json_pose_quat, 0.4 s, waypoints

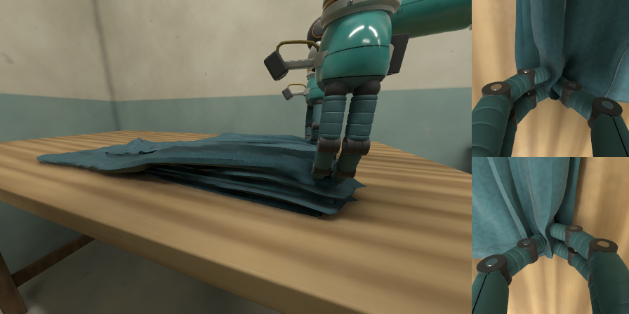R 575 -192 48, -7 1 -100, 94 -34 -6, 3, tips 0 -12 147, 12 7 148, -12 9 147. L 372 -115 50, 7 -2 -100, 94 -33 8, 0, tips 0 10 147, 12 -7 148, -12 -6 148. Base. Head 0 15. Camera 181 0 114, 97 0 -26, 0 -100 0
{"right": {"position": [0.575, -0.192, 0.048], "rotation": [0.022, -0.818, -0.574, 0.024], "gripper": 0.003, "thumb": [0.000, -0.012, 0.147], "index": [0.012, 0.007, 0.148], "middle": [-0.012, 0.009, 0.147]}, "left": {"position": [0.372, -0.115, 0.050], "rotation": [0.029, 0.816, 0.576, 0.025], "gripper": 0.000, "thumb": [0.000, 0.010, 0.147], "index": [0.012, -0.007, 0.148], "middle": [-0.012, -0.006, 0.148]}, "base": [0.000, 0.000, 0.000], "head": [0.000, 0.261]}

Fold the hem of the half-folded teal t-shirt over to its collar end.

{"right": {"position": [0.576, -0.192, 0.053], "rotation": [0.021, -0.818, -0.574, 0.022], "gripper": 0.000, "thumb": [0.000, 0.006, 0.139], "index": [0.012, -0.005, 0.142], "middle": [-0.012, -0.005, 0.142]}, "left": {"position": [0.372, -0.114, 0.055], "rotation": [0.027, 0.816, 0.577, 0.023], "thumb": [0.000, -0.008, 0.139], "index": [0.012, 0.006, 0.142], "middle": [-0.012, 0.007, 0.142]}}
